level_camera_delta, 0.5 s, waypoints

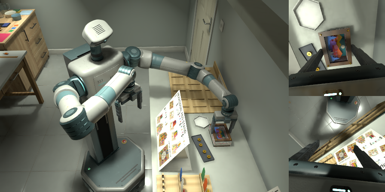R -98 891 861, 0 100 0, 71 0 71, 128. L 459 1158 945, 0 100 0, 100 0 2, 104. Base. Camera 1227, -2 67 75, 100 3 0

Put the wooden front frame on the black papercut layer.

R500500500500500500500 L500501501499500499515 B500500500
